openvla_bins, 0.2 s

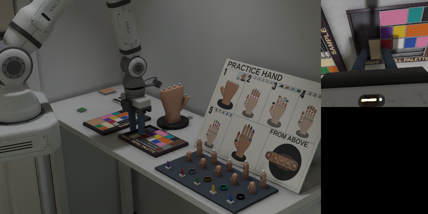R -78 74 1792, 4 93 36, 62 26 -74, 37. Base. Camera 737, -4 -93 -35

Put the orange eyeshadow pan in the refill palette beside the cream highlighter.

124 109 147 128 131 129 86 128 128 128
